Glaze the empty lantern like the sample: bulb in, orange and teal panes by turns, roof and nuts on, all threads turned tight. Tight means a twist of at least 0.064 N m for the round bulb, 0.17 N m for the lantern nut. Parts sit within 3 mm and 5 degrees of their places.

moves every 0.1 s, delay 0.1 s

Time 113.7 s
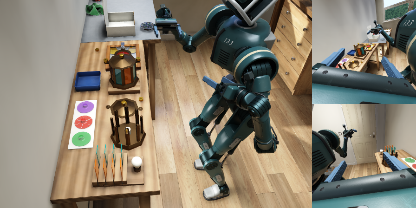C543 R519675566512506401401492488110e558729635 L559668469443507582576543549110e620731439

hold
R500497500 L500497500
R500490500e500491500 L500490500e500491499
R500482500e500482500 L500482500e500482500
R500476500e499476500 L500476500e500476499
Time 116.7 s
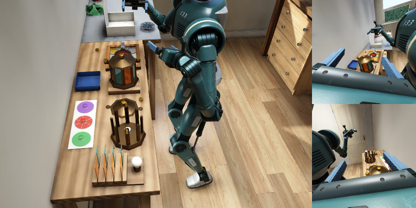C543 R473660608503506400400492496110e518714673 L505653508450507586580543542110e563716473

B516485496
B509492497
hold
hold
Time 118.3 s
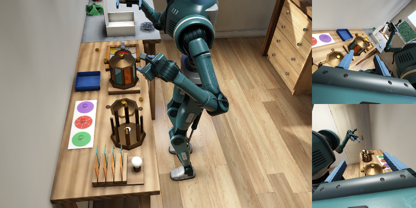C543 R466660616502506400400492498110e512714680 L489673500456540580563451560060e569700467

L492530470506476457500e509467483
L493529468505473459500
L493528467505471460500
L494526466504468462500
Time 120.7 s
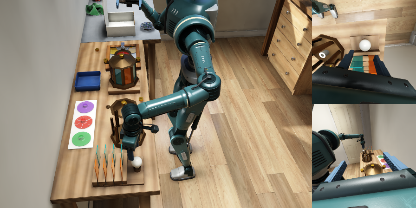C543 R466660616502507400400492498110e512714680 L481725422500600500478500402060e551660448

hold
L500500500
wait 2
L502509499
L504518498
L506525498
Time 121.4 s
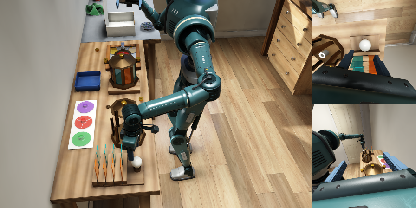C543 R466660616502507400400492498110e512714680 L481727421500600500478500402060e551661448

L505526498
L504525499
L501522500e493499501
L500519500501499500500
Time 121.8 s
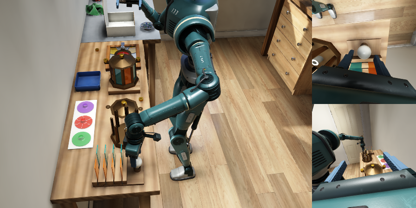C543 R466659616502507400400492498110e512714680 L483736421500600500478500402060e550660448

L499514500
L501509500500500500500
hold
hold
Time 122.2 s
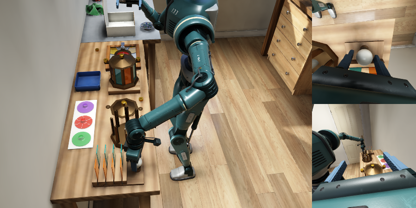C543 R466660616502507400400492498110e512714680 L483743421500600500479500402060e547658447

L500500500500500500497
hold
L500500500500500500497
hold
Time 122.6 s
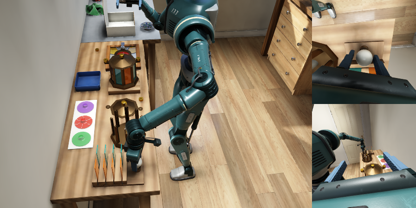C543 R466660616502507400400492498110e512714680 L484743421500600500478500402057e547658447

L500499500500500500497
hold
L500500500500500500497
hold
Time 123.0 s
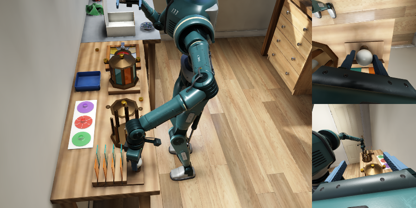C543 R466660616502507400400492498110e512714680 L484743421500600500478500402051e547658447

L500500500500500500497
hold
L500500500500500500497
hold
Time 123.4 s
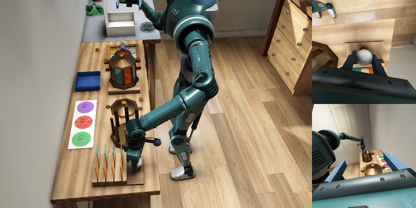C543 R466660616502507400400492498110e512714680 L484743421500600500478500402044e547658447

L500500500500500500497
hold
L500500500500500500497
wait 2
L500489500
L500477500
L500466500500503500500
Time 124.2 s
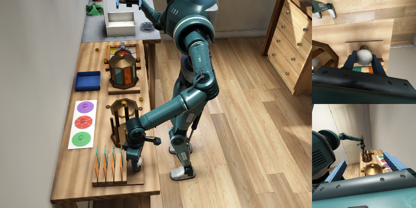C543 R466660616502507400400492498110e512714680 L483740421500600500478500402044e548659447

L500459499500506500500
L500450500499508500500
L500446502499510500500
L497448512500512500500
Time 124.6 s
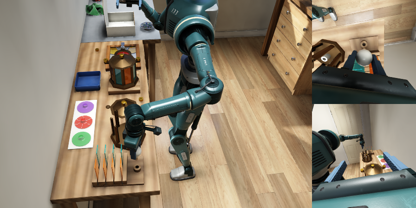C543 R466660616502507400400492498110e512714680 L483722421500600500470500405044e553665448

L493455525500512499500
L490471540500512499500
L487486550500511499500
L486496555501510500500
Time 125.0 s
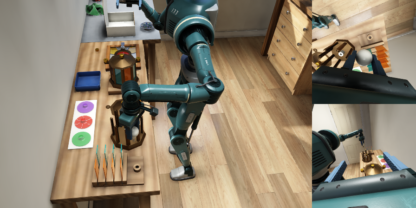C543 R466660616502507400400492498110e512714680 L481707430500600500456500410044e553664448

L485500556501510500500
L486502557501510500500
L486504555501509500500
L488511548501508500500
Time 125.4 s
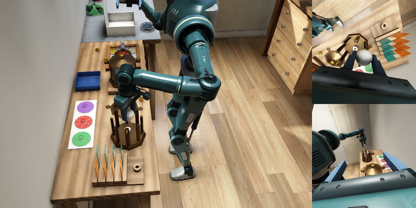C543 R466660616502507400400492498110e512714680 L474706456500600499442499419044e549660448

L491521538501506499500
L495530523
L497533511502501500500
L499528503
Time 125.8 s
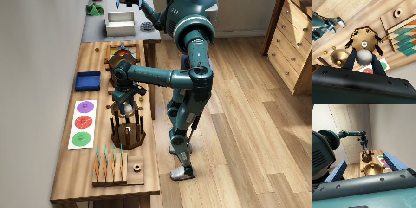C543 R466660616502507400400492498110e512714680 L471715469501600499436500423044e542652447

L500519501
L500510500
L500504500
hold
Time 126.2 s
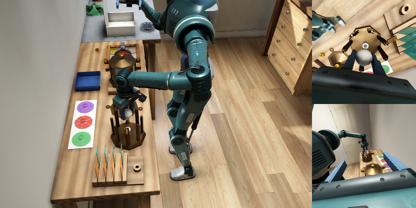C543 R466660616502507400400492498110e512714680 L471721469500600501436501423044e541651447

hold
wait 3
L498505499499496500500
L496511498499493499500
L496516498499494499500
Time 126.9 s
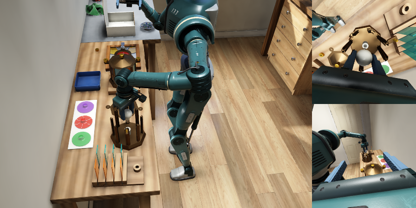C543 R466660616502507400400492498110e512714680 L471722469500600501436500423044e540651448

L498519499
L500518500
L501514500
L500510500
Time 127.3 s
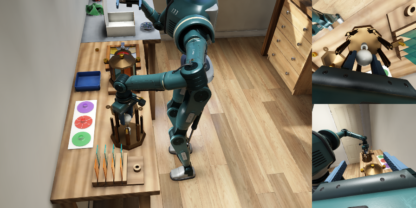C543 R466660616502507400400492498110e512714680 L470730469501600499441500419044e536648448

L500507500
L500505500
L500504500e496496501
L500504500e496495501
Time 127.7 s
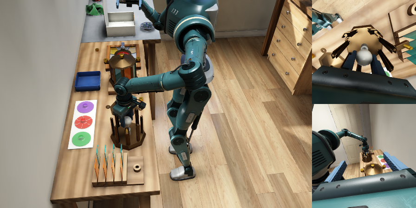C543 R466660616502507400400492498110e512714680 L470733468501600499441500419044e535648448

L500503500
hold
hold
hold
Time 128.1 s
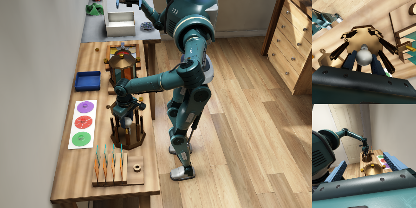C543 R466660616502507400400492498110e512714680 L470734468501600499441500419044e534646449

L500502501
L500504501
L500505500
L500503501500503500500
L501504501500519500500
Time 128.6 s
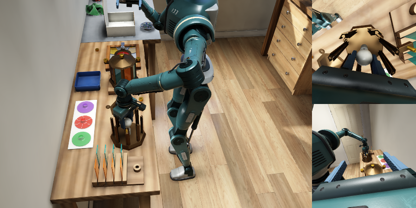C543 R466659616502507400400492498110e512714680 L470735468501600499441499419044e533646449

L501504501500538500500
L501504501501551500500
L501504501501558500500
L501504501500560500500
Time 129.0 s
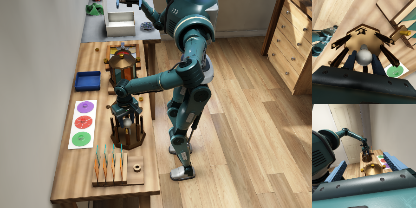C543 R466660616502506400400492498110e512714680 L470735468500600499412500453044e533646449

L500504501500561500500e499501500
L500504501500561500500e499502500
L500504501501561500500e502502499
L500504501501561500500
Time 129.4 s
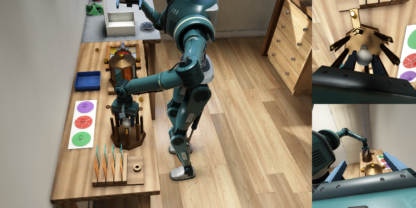C543 R466660616502506400400492498110e512714680 L470735468501600498407501537044e532646449

L500504501501561500500
L500504501501561501500
L500504501501561501500
L500504501501561500500
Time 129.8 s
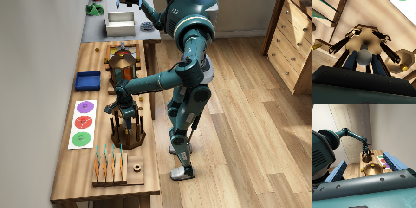C543 R466659616502507400400492498110e512714680 L470735468501600499468502595044e532645449

L500504501501561500500e499502500
L500503501501561500500
L500503501501561501500
L500503501501561500500
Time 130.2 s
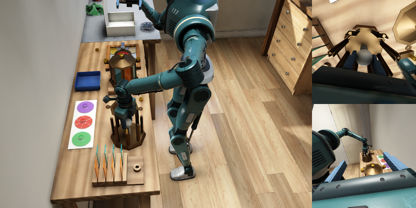C543 R466660616502506400400492498110e512714680 L470736468501600498552501585044e532646449

L500503502501561500500
L500503502501561500500e499502500
L500503502501560500500
L500503502501561500500
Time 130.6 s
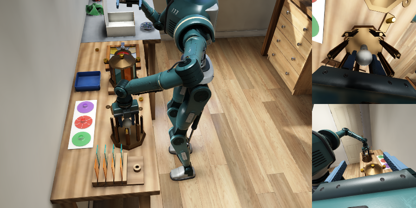C543 R466659616502507400400492498110e512714680 L470736468501600499599499515044e532645449

L500503502501561500500
L500503502501561501500
L501503501501561501500
L501503501501561500500e499503500
